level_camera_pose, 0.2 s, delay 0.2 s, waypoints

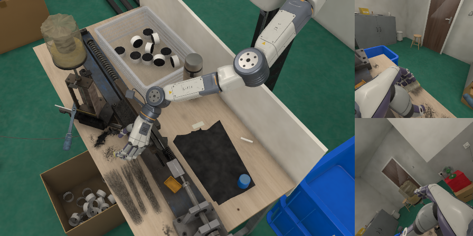R -201 692 980, 25 9 -96, -96 -8 -26, 96, tips 15 -12 123, 21 106 124, 4 106 125, -13 107 122, -28 104 102. L -186 1036 558, -67 74 -4, -5 1 100, 63, tips 15 -8 125, 21 -86 126, 4 -87 126, -12 -86 122, -28 -88 109. Camera 1163, 1 84 55, 100 -1 0
R450673495525509404404492474096t500500500i500500500m500500500r500500500l500500500 L454759389433574496495501600063t500500500i500500500m500500500r500500500l500500500

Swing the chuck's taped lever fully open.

L453759404434574513519500598061m500505499
